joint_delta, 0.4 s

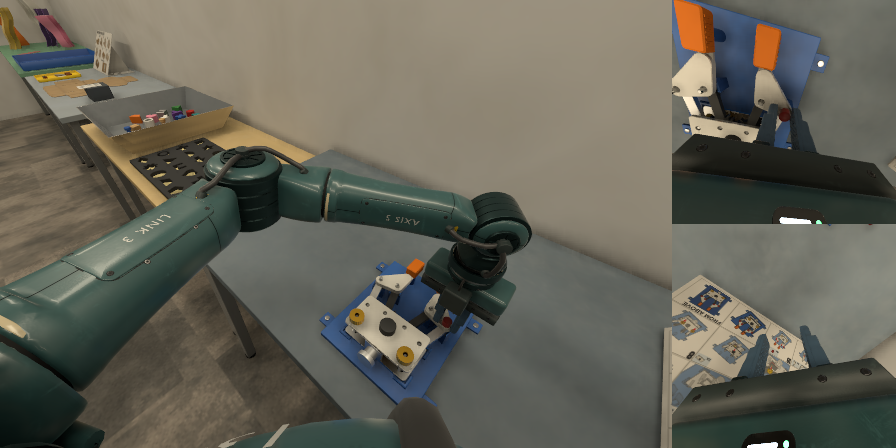R joints 102 77 -87 117 -81 102 -69, 370 -350 199, 0 0 -100, 94 34 0, 44. L joints 86 -2 -95 83 -93 85 57, 400 -97 65, 0 0 -100, -47 -88 0, 19. Torso joints 347. Base. Head 15 40. Camera 112 21 484, 74 19 -65, 25 -97 0

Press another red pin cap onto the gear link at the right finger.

L514501512505511512502500 B500500500 E500500
